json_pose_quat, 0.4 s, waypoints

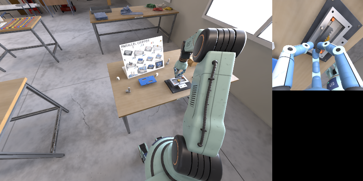R 468 -342 91, -5 -8 -100, -100 -7 5, 11, tips 0 -20 147, 11 0 146, -9 -1 145. Base. Camera 42 186 658, 55 -19 -81, -32 -95 0
{"arm": {"position": [0.468, -0.342, 0.091], "rotation": [0.044, 0.732, -0.679, 0.008], "gripper": 0.011, "thumb": [0.000, -0.020, 0.147], "index": [0.011, 0.000, 0.146], "middle": [-0.009, -0.001, 0.145]}, "base": [0.000, 0.000, 0.000]}

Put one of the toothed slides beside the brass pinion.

{"arm": {"position": [0.468, -0.341, 0.080], "rotation": [0.043, 0.730, -0.682, 0.013], "gripper": 0.010, "thumb": [0.000, -0.020, 0.146], "index": [-0.009, -0.003, 0.135], "middle": [0.010, -0.002, 0.135]}}
